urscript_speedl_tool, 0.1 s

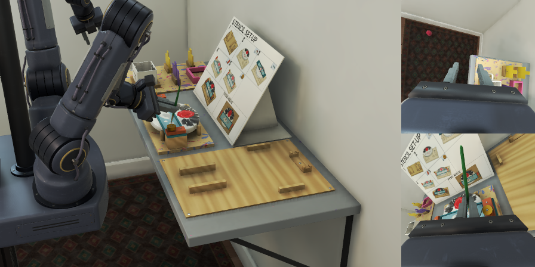R -90 718 1527, 74 46 48, 23 50 -83, 5. L -390 673 2026, 8 84 54, 92 -27 28, 45. Base. Camera 838, -1 47 88, 100 1 0

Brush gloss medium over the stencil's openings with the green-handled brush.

speedl(in_tool([-0.002, -0.036, 0.009, 0.00, 0.00, 0.00]), a=5) # right
rq_move(254) # right
speedl(in_tool([0.000, 0.000, 0.000, 0.00, 0.00, 0.00]), a=5) # left
rq_move(151) # left
set_base([0.000, 0.000, 0.00])
